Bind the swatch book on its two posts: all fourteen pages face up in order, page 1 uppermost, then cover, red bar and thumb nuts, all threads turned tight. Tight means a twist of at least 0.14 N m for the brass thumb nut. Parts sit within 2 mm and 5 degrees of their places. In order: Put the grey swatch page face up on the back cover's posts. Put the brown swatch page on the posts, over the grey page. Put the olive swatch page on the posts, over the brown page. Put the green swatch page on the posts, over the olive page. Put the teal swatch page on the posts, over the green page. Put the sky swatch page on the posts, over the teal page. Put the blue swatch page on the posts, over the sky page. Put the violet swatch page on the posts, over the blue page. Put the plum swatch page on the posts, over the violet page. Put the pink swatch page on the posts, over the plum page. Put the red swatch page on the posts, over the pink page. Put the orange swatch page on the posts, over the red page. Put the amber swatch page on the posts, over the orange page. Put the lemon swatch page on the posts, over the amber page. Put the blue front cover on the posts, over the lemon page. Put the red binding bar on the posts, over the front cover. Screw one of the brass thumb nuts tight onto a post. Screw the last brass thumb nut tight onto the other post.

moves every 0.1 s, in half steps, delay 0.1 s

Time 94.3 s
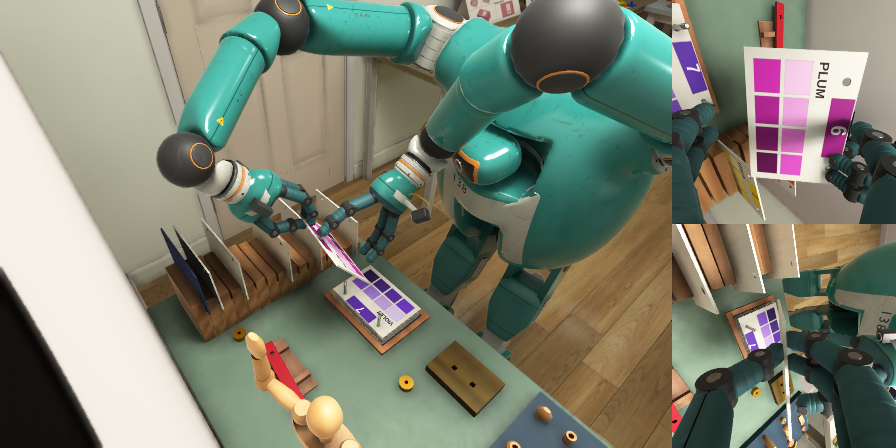C543 R486619380558576531566434536000t500494644i512507646m488508646e478555429 L504628376432563462445422469121t500570645i512432646m488432646e554534351

L489498495495502506500
Rt500524486i500480490m500480489
hold
hold
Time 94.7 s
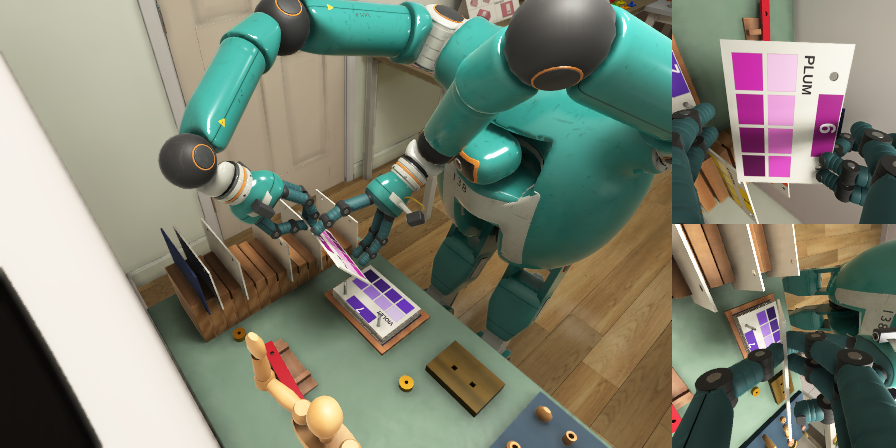C543 R486619380558576531566435536000t500494645i512507646m488508646e478555429 L502627375430560461447420471121t500570645i512432646m488432646e554535352

L490508497503500500500t500495500i500505500m500505500
L481514494t500494500
R500500500502500499500 L485512493i500505500m500505500
Lt500497500i500505500m500505500
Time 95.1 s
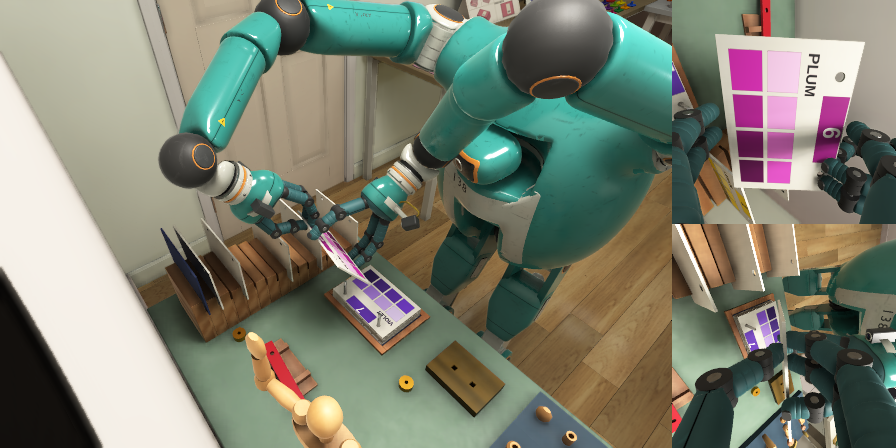C543 R486619380558575531566434536000t500494645i512507646m488507646e478555429 L500629374430561462447420470110t500564646i512437647m488437647e553537350

Lt500498500i500505500m500505500
Li500505500m500505500
Lt500497500i500505500m500505500
Lt500497500i500505500m500505500
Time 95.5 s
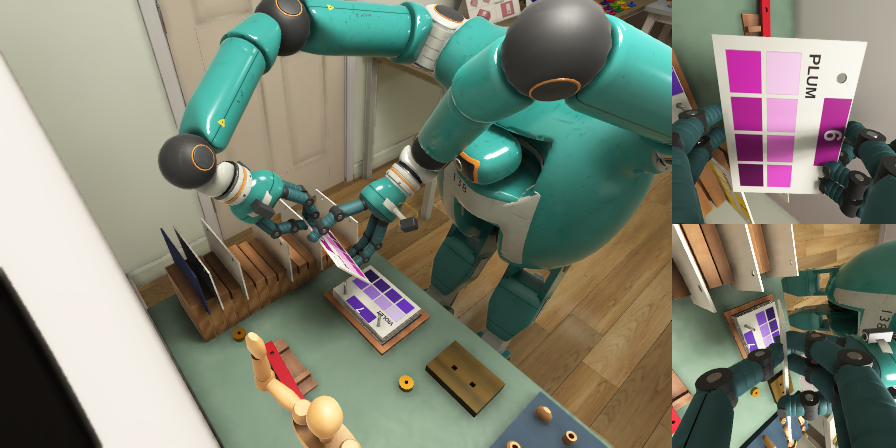C543 R486619380558575531566434536000t500494645i512507646m488507646e478555428 L500629374430561462447420470104t500562646i512441647m488441647e553537350

Lt500501500i500501500m500501500
Lt500497501i500502501m500502501
Lt500495501i500504501m500503501
hold
Rt500518490i500485493m500485492 Lt500494500i500505500m500505500
Rt500506497i500495498m500495498
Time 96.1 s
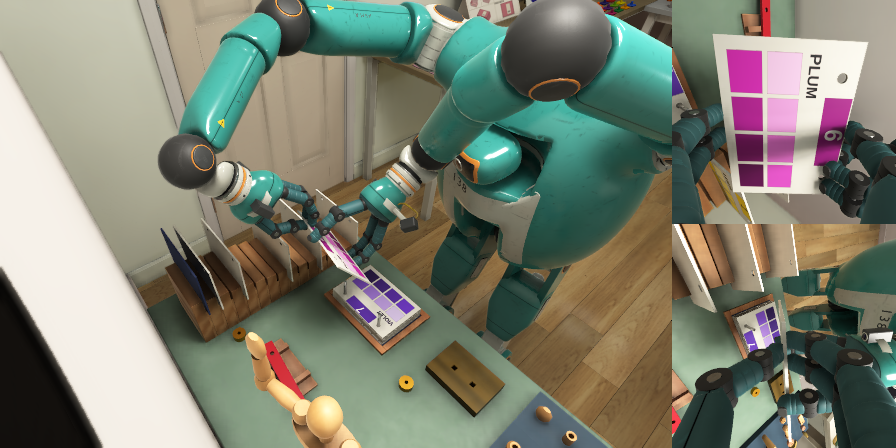C543 R486619380558575531566434536000t500494645i512507646m488507646e478555428 L500629374430561462447420470102t500561646i512443647m488443647e553537350

Rt500499500i500501500m500501500
Rt500498500i500502500m500502500 Lt500495501
R497498500t500497500i500503500m500503500
R493494500 L502502499
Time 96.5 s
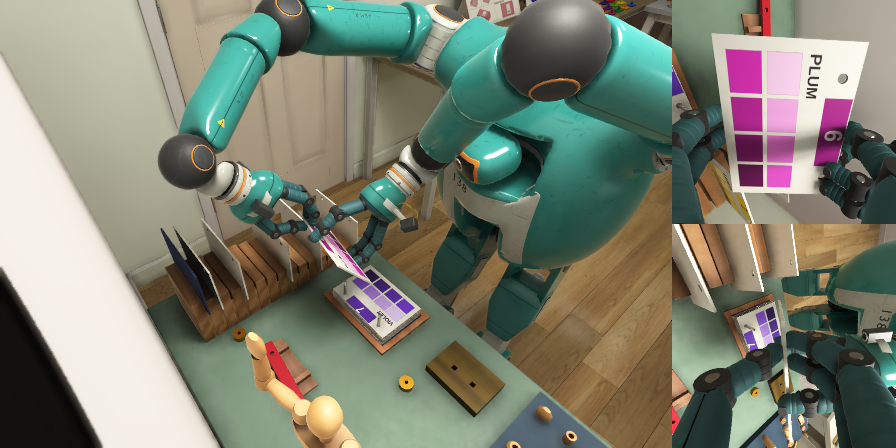C543 R486619380558575531566434536001t500491645i512510646m488510646e478555428 L500629374430561462447420470101t500561645i512443646m488443646e553537350

R483486500 L506506498502498499500
R464480498496500505500t500498500 L513512498505498494500
R447478501493498510500 L519518499510498486500
R429484504488494518500t500498500 L523522498514496478500e510496476
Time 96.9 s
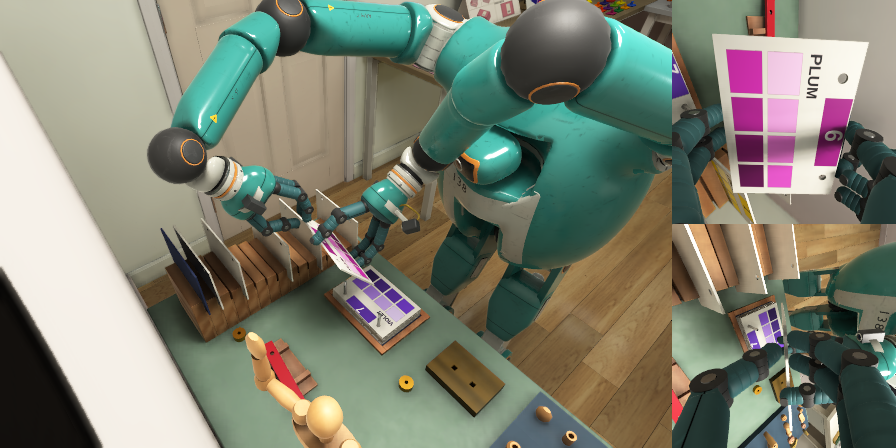C543 R480615380556577530568436537005t500489645i512511646m488511646e479554428 L502631374433564463445423467101t500561645i512443646m488443646e554537348

R416492506484492526500i500501500 L526524501519494472500e513494474
R413496508479492529500 L525524504520494469500
R411498509478492531500 L523524505521494468500
R411500509480492531500 L522526504521494468500
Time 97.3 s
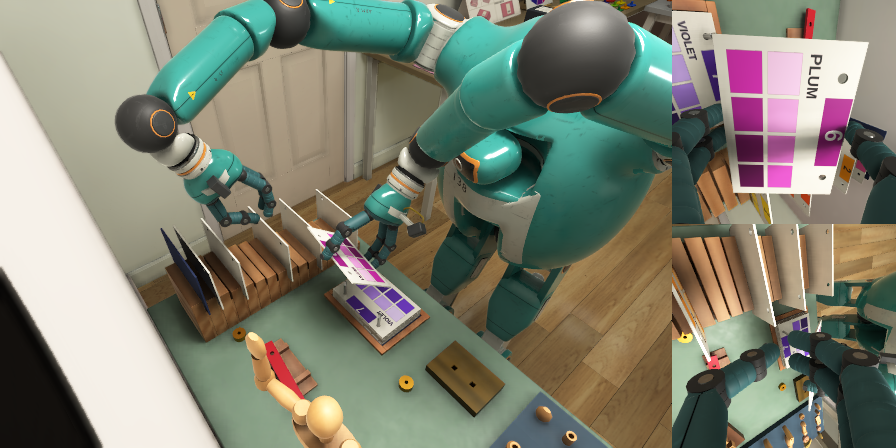C543 R464614381541588523575453547007t500487645i512512646m488511646e478551430 L507636374447579469434438457101t500561645i512443646m488443646e556537344

R410500508480492531500 L524524503520494469500
R411500507480492531500 L524524503521494471500
R413500508479492529500 L524524503522492469500e506518471
R421506507481492528500e494488526 L524526503521492468500
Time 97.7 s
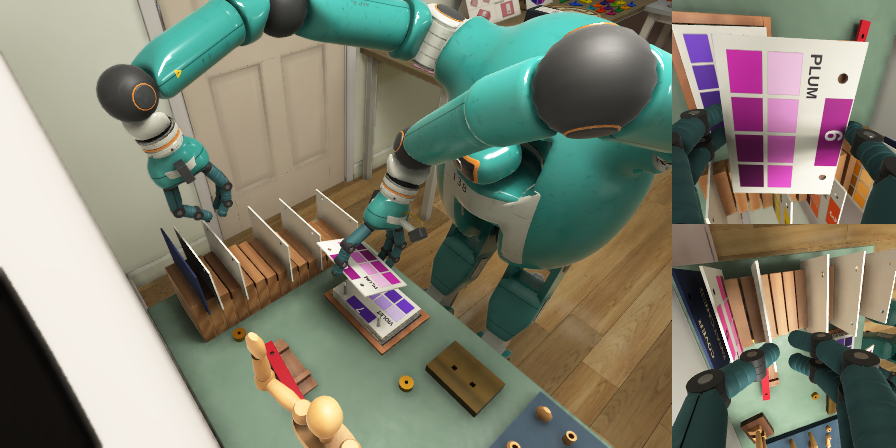C543 R441614383516598509580482557007t500487645i512512646m488511646e476549438 L514643375471594482424466445101t500561645i512443646m488443646e558541335

R435514505485494523500e495498523 L521526502520494469500
R460526502489496515500e492508516 L521526502517496473500
R480542502 L520532501517496476500
R494534502498500504500 L512536499510496483500
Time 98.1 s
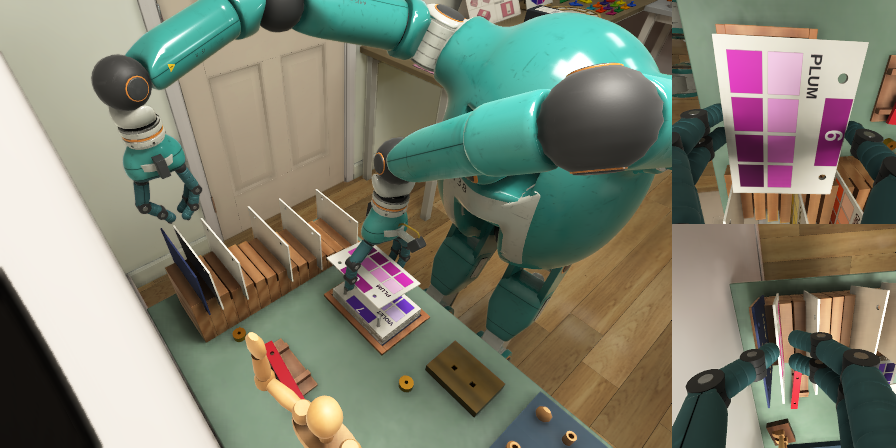C543 R429619384502600500579499561007t500487645i512512646m488511646e475551441 L519649376494600495422492439101t500561645i512443646m488443646e558549329

R500522500 L506540501506498491500
R500510500500500500500 L504532502
R500504500 L503522500
L500510500
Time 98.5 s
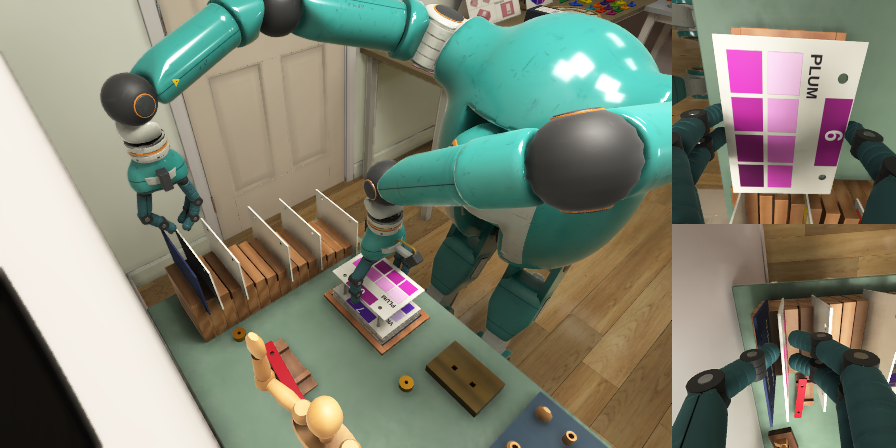C543 R428623384501600499579500561007t500487645i512512646m488511646e474552441 L520656376500600499422499437101t500561645i512443646m488443646e557554328

hold
hold
R500506500 L500504500
R500510500 L500508500498500501500
